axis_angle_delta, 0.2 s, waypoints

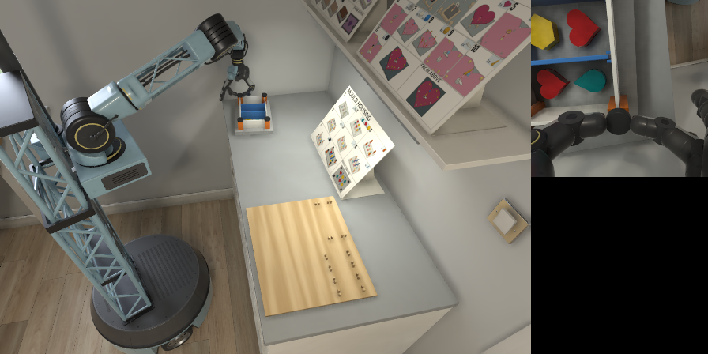R 797 322 75, -2 -4 -100, -78 62 -1, 25, tips 0 -26 158, 30 95 176, 0 22 160, -30 95 176. Camera 50 -967 966, 41 57 -71, 82 -57 1

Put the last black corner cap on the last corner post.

position: 0.0 0.0 0.0; gripper: 2.6; thumb: 0.0 0.0 -0.1; index: 0.0 0.0 0.0; middle: 0.0 0.1 0.0; ring: 0.0 0.0 0.0
